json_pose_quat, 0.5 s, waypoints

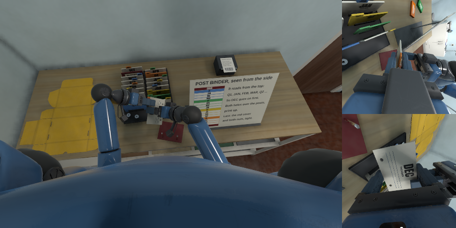R 408 68 163, 38 66 -65, -18 74 65, 89. L 437 95 197, 17 -74 -65, -37 -66 65, 20. Base. Head 0 66. Camera 90 0 845, 41 0 -91, 0 -100 0
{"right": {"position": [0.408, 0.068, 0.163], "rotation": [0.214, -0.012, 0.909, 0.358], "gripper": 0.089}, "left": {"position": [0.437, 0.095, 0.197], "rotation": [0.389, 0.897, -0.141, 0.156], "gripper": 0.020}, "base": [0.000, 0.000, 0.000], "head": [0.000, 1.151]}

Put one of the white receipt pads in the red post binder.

{"right": {"position": [0.410, 0.060, 0.156], "rotation": [0.212, -0.006, 0.910, 0.357], "gripper": 0.079}, "left": {"position": [0.433, 0.117, 0.216]}}
